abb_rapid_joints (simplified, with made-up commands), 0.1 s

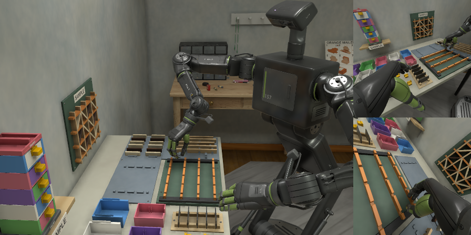R joints 94 52 -121 126 32 -64 97, 448 -196 62, 4 0 -100, 100 -4 4, 16, tips 15 31 124, 24 62 125, 6 62 125, -10 40 66, -21 39 59. L joints 58 51 -48 66 117 -76 -34, 533 271 146, -26 -46 -85, -70 70 -16, 96, tips 15 12 123, 21 -106 124, 4 -106 125, -13 -107 122, -28 -104 102. Torso joints 417. Base. Camera 1103 815 731, -50 -78 -38, -84 54 -2
T_ROB_R: MoveAbsJ [94.5,52.4,-120.8,125.6,32.2,-64.3,96.8], v10, fine, tool0;
T_ROB_R: g_MoveTo 15.8;
T_ROB_R: Set_thumb [14.7,31.1,124.0];
T_ROB_R: Set_index [23.6,61.9,125.5];
T_ROB_R: Set_middle [5.9,61.9,125.1];
T_ROB_R: Set_ring [-10.3,40.1,66.0];
T_ROB_R: Set_little [-21.3,39.4,59.3];
T_ROB_L: MoveAbsJ [58.0,50.9,-48.3,65.6,117.2,-76.1,-34.5], v10, fine, tool0;
T_ROB_L: g_MoveTo 96.0;
T_ROB_L: Set_thumb [15.1,12.0,123.1];
T_ROB_L: Set_index [21.1,-105.6,124.2];
T_ROB_L: Set_middle [4.0,-106.2,125.3];
T_ROB_L: Set_ring [-12.5,-106.9,121.5];
T_ROB_L: Set_little [-28.1,-104.4,102.2];
Set_torso [416.9];
Set_base [0.0,0.0,0.0];

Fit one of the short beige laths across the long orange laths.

T_ROB_R: MoveAbsJ [95.8,59.2,-123.4,128.9,29.9,-56.6,87.7], v300, fine, tool0;
T_ROB_R: Set_thumb [14.7,31.3,124.1];
T_ROB_R: Set_index [23.6,61.8,125.5];
T_ROB_R: Set_middle [6.0,61.1,125.1];
T_ROB_R: Set_ring [-10.4,40.4,66.1];
T_ROB_R: Set_little [-21.1,39.4,59.3];
